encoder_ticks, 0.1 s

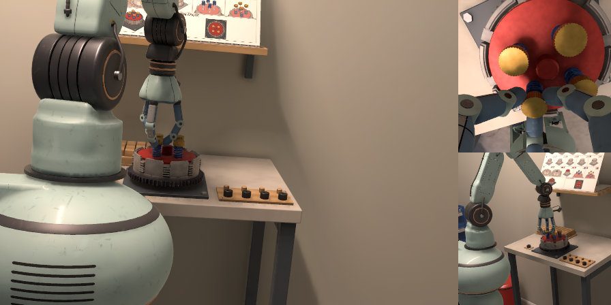R joints 20 16 128 4 32 118, 345 -129 113, 0 0 -100, -78 -63 0, 20, tips 0 -18 146, 15 9 146, -16 9 145. Torso joints 311. Base. Camera -1035 -135 431, 97 -11 -24, -9 -99 9
2280,2225,3501,2088,2416,3386,20,0,-18,146,15,9,146,-16,9,145,311,0,0,2048

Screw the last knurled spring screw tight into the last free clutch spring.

2278,2225,3501,2081,2417,3730,6,0,-11,142,4,3,140,-6,2,140,311,0,0,2048
